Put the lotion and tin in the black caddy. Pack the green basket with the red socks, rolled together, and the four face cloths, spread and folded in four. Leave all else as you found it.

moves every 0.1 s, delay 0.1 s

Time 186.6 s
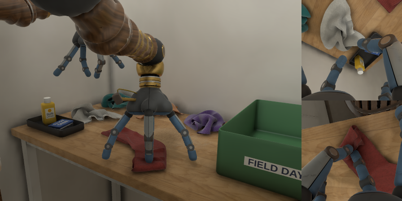C514 R498579406499594467503533594000t500491681i616500677m500509683r384500677e472483333 L441538499500600500569500428040t500530679i646500658m500470679r356500660e389482410

R500499502504500499500t500490497i522500487m500511496r478500487
R500500502505500500500t500486499i516500489m500515497r484500489
R500500502505500500500t500486501i513500490m500516500
R500499502505500500500t500495501m500508501r495500496
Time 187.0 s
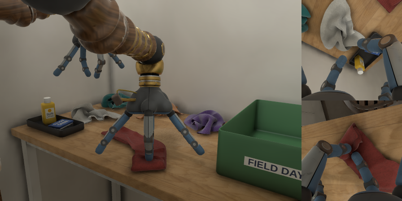C514 R498579407499596473504527596015t500482678i637500665m500516678r362500665e470482330 L441537499500600500569500428040t500530679i646500658m500470679r356500660e389482410

R500499502505500500500m500501501r495500495
R499500502504500499500t500502500r495500495
R499499502504500499500
R500499501503500500500r497500497
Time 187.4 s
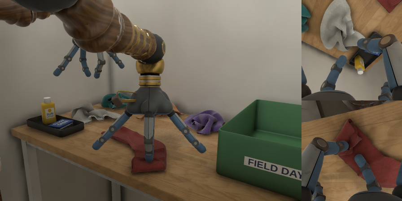C514 R498579409499598479504521598028t500476679i646500658m500524679r358500661e468482327 L441537499500600500569500428040t500530679i646500658m500470679r356500660e389482410

hold
Rr497500497
Rr497500497
R500499499r497500497
R499496499r497500497
